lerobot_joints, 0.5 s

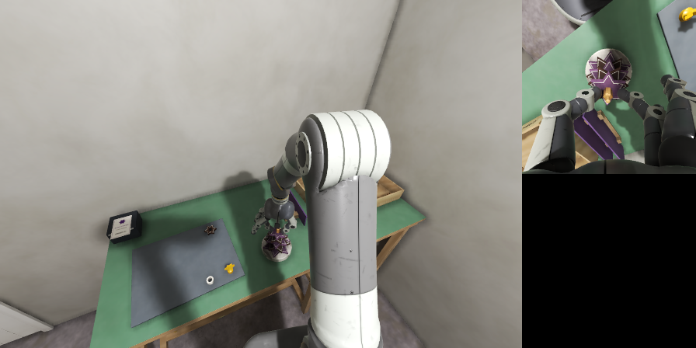R joints -2 23 -2 118 -11 46 -82, 523 1 144, 0 0 -100, 35 94 0, 27, tips 0 -25 176, 30 95 176, 0 25 179, -30 96 176. Torso joints 774. Base. Camera 25 144 854, 77 -11 -63, -15 -99 0
{"j1.pos": -1.7, "j2.pos": 22.7, "j3.pos": -1.8, "j4.pos": 118.3, "j5.pos": -11.1, "j6.pos": 45.6, "j7.pos": -82.2, "grip.pos": 18, "thumb_x.pos": 0.0, "thumb_y.pos": -25.2, "thumb_z.pos": 176.0, "index_x.pos": 30.3, "index_y.pos": 95.1, "index_z.pos": 176.1, "middle_x.pos": 0.0, "middle_y.pos": 24.9, "middle_z.pos": 178.9, "ring_x.pos": -30.3, "ring_y.pos": 96.4, "ring_z.pos": 175.6, "t1.pos": 773.5, "forward.pos": 0.0, "left.pos": 0.0, "turn_left.pos": 0.0}

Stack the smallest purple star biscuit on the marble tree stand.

{"j1.pos": -1.7, "j2.pos": 22.8, "j3.pos": -1.8, "j4.pos": 118.4, "j5.pos": -11.0, "j6.pos": 45.3, "j7.pos": -82.1, "grip.pos": 27, "thumb_x.pos": 0.0, "thumb_y.pos": -33.1, "thumb_z.pos": 175.7, "index_x.pos": 30.3, "index_y.pos": 123.9, "index_z.pos": 158.0, "middle_x.pos": 0.0, "middle_y.pos": 30.6, "middle_z.pos": 177.7, "ring_x.pos": -30.3, "ring_y.pos": 124.4, "ring_z.pos": 156.6, "t1.pos": 773.5, "forward.pos": 0.2, "left.pos": 0.0, "turn_left.pos": 0.0}
